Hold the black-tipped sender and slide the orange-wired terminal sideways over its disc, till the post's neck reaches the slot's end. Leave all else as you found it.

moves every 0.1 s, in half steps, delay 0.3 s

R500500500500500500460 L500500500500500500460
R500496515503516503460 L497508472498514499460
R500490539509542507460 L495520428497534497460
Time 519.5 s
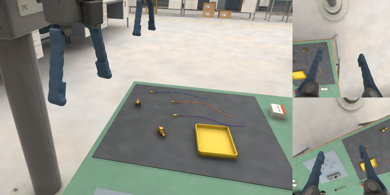C527 R472547353500600500544500590124e464493435 L501545485500600500544500590124e469488561

R498484560514566510500 L494530388495552495500
R497482572517578513460 L493536367495562495460
R498480576519582514460 L491540361493566494460
R499480579519584514460 L491544359494568492467e500564380
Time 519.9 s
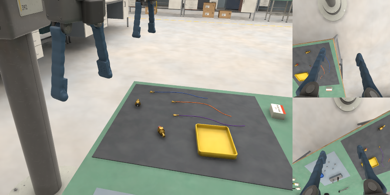C527 R472546356498600502555499584098e464494436 L501546479500600499553501585095e469490558

R499480579521584514460 L490552362494566492500e491570383
R500480577523582513500 L490566371494562490500
R501480573535574508500e492436500 L492580378496558491500
R502482567548566499500e489396472 L493588382496556491500
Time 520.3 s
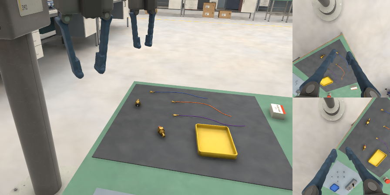C527 R472543368495599513586497551025e464493440 L500553457502600496580501560036e471498540

R503480563561558490500e482366445 L493592384496554491500
R504480559566552485500e473360424 L492594386494554490500
R506480560569550482500e466364412 L493586398494548490500
R506478560569550482500e463386409 L494572415496540491500
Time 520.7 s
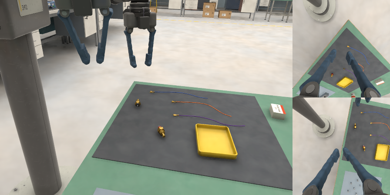C527 R472540380502594534599494511014e462485442 L499566437504600493595498531036e467509521

R507478558570550480500e465414409 L497552437498530493500
R507476556570550480500e465430409 L500536456498522493500
R508478554568550479500e463442407 L501522473
R506476552567550481500 L502512486
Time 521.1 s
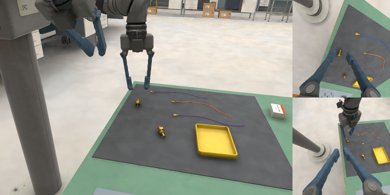C527 R473537390528570565596486474014e456460426 L497580420505599490600495504036e458518502

R504478547563544484500 L502504494499502498500
R504482537551536487500 L501502498
R503486526538528490500
R502492517525520492500e485492456
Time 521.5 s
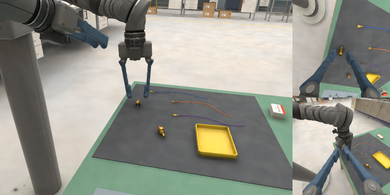C527 R474534398551542575584491447014e452453415 L497582416506599489600493498036e456519499

R501494511516512494500e486492467
hold
hold
hold
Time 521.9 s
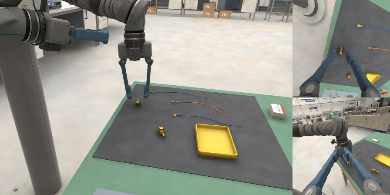C527 R474532403566522572574499433014e448451404 L497583416507599489600493498036e456519499

hold
L500512500500502500492
L499526502500504500500
L499534502
L498534499
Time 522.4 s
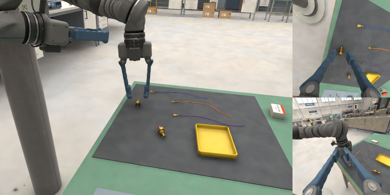C527 R474531403566521572574500432014e448451402 L497583416507599489600493498036e456519499

L500528500
L500520500
L500512500
hold
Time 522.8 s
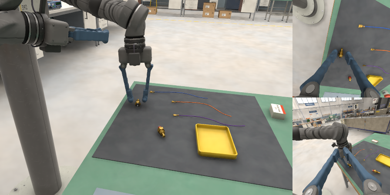C527 R474531403566521572574500432014e448451402 L497588416507599489600493496028e455522498

L500504500500500500472
hold
hold
hold
hold
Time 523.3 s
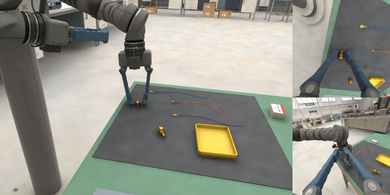C527 R474531403566521572574500432014e448451403 L497589416507599489600493496028e455523498

hold
hold
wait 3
L500488500
L500472500500502500500
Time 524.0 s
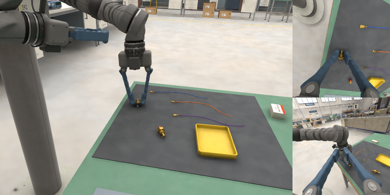C527 R474531403566521572574500432014e448451403 L497590416507599489600493496016e455523498

L504446509502514499500
L509430521507528498500
L517430538511548497500
L519442551518564495500
L522462556524572490500
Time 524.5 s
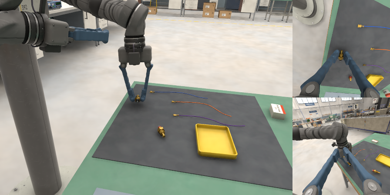C527 R474531403566521572574500432014e448451402 L498583418507599489599492490016e457520500

L524480556529576485500
L525492553534574480500
L526498547537572477500
L534500536540566469500
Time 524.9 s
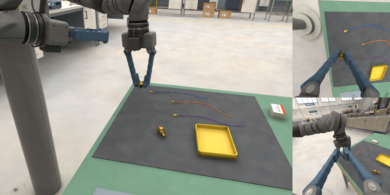C527 R474531403566521572574500432014e448451402 L501575426509600497588491453016e459517503

L544500527540562461500
L552500516538558452500
L556500509537556448500e502502507
L556500499532552443500
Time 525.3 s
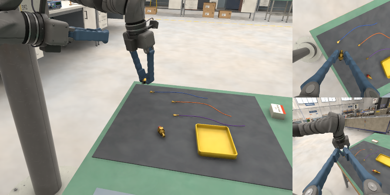C527 R474531403566521572574500432014e448451402 L506575433527596512562492422016e459516503

L555500488529550440500
L551498473522546436500
L547498463517544432500
L546496455513542429500
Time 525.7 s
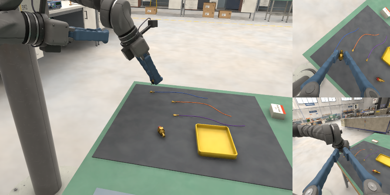C527 R474531403566521572574500432014e448451402 L516575433559579516533495406016e459517504

L542496453511542428500
L535496458509536438500
L526496466508530450500e490532499
L518498474506522464500e491534502
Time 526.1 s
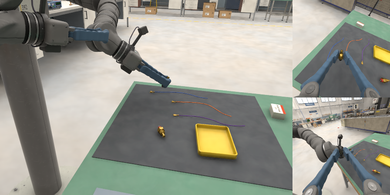C527 R474531403566521572574500432014e448451403 L523575428584554507512496401016e459519504

L513498483504516476500e493530504
hold
L503500497500504494500
hold
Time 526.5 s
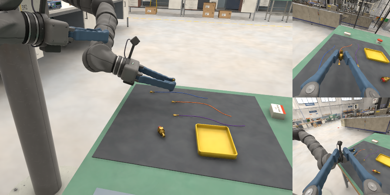C527 R474531403566521572574500432014e448451403 L527574422595529495495499400016e457524503

hold
hold
L495526503500504500500
L493548504498508499500e495540517
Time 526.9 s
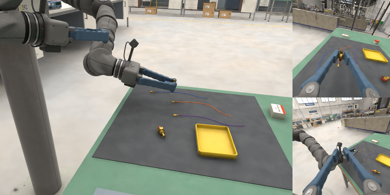C527 R474531403566521572574500432014e448451403 L527574422597525492492500400016e457526504

L491556504e491546518
L493548502
L496532501
L498522499
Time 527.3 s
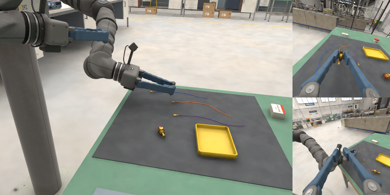C527 R474531403566521572574500432014e448451402 L527580422596525490489499401016e456531505

hold
hold
hold
hold
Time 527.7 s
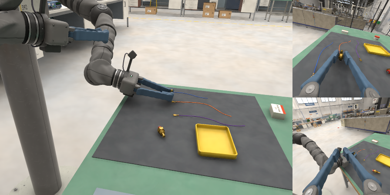C527 R474531403566521572574500432014e448451402 L526584422596525489489499401016e455534505

L499502502
L499504502
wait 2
L500500500501500502500
L502496501
L504494501
L508494500
L508498500
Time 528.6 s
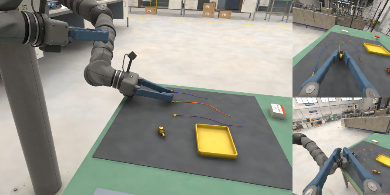C527 R474531403566521572574500432014e448451402 L526584422596524489488499401016e455534505

L511500499
hold
L506500500
L504502501
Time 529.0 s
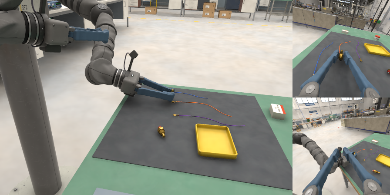C527 R474531403566521572574500432014e448451403 L527584422596525489489499401016e455533505

L504502501
hold
L502502501
hold
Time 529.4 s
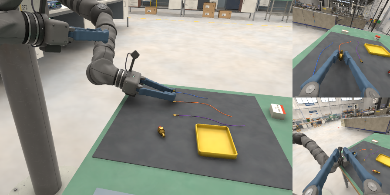C527 R474531403566521572574500432014e448451403 L528584422596525489488499401016e455533505

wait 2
L502504501
L504502499
L506502500
hold
L506502500
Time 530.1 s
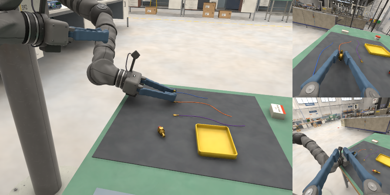C527 R474531403566521572574500432014e448451402 L529584422596525489488499401016e455533505

L506500502
L506498502499500502500
L510490501502500515500
L515480500505500528500
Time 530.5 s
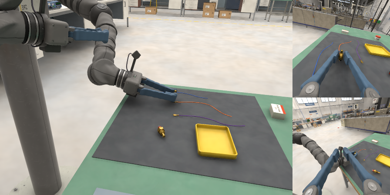C527 R474531403566521572574500432014e448451403 L529584422596526489488499401016e455533505

L517470498505500541500
L518468497506500547500
L518468497505500549500
L517470498505502549500
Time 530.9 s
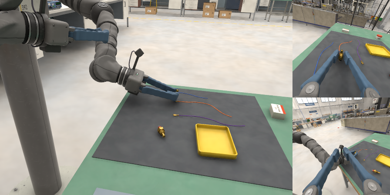C527 R474531403566521572574500432014e448451403 L531583422594532489489500401016e456530506

L515470498505502549500
L515468500505502549500
L506462508505500549500
L494454521505500549500
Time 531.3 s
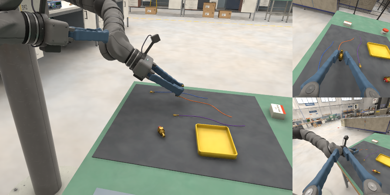C527 R474531403566521572574500432014e448451402 L534578422583556491489500401016e460522507

L485446533505500549500e510446503
L478442542505500549500
L473438544505500549500
L469438543506498547500
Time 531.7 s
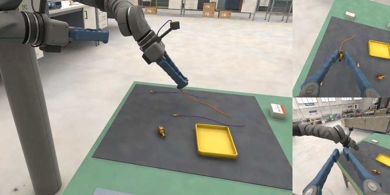C527 R474531403566521572574500432014e448451403 L535572423564576493489500401016e460514505

L461440543504494545500
L454444539503488540500
L446444537502484538500
L444446538503482536500
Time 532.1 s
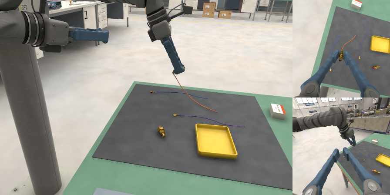C527 R474531403566521572574500432014e448451402 L531563430542591495489500401016e462506506

L446444537503480536500
L447442533503476534500
L451440526500470529500
L455438519499462525500
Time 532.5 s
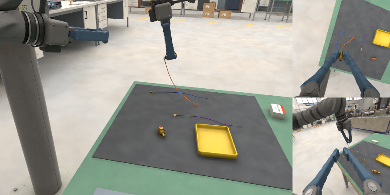C527 R474531403566521572574500432014e448451402 L522552437519598498497498400016e463499507

L459438514498458522500
L462438510499454520500
L465450505500452516500
R503502505 L473464499499452512500
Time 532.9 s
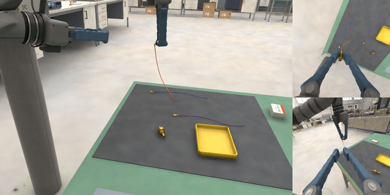C527 R474531403566521572574500432014e448451402 L515544441505600499511498401016e463495507

R524508527 L479482492500452506500
R548516553 L485492487499452504500
R567520573e535528593 L488498484499452502500
R573522580e530530602 L490500485500452500500
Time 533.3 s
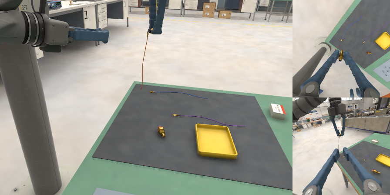C527 R474531403566521572574500432014e448451403 L509535442496600498537499407016e462489507

R575524583e527534611 L490500485500458500500
R573524582e522536610 L492500490500466500500
R565520574e513532595 L496500493500476500500
R550516558e508526577 L497500495500484500500
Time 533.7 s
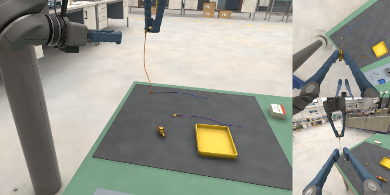C527 R483534413566521572574500433014e453455415 L507534439495600496560500420016e462488507

R535512539e505522557
R524508527e503518540 L499500498
R514504516
hold
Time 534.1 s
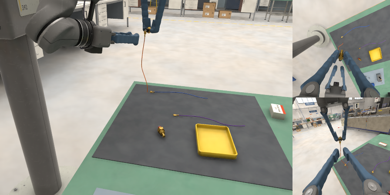C527 R494538425566521572574500433014e456460431 L506534438496600496572500431016e462487507

hold
hold
hold
hold
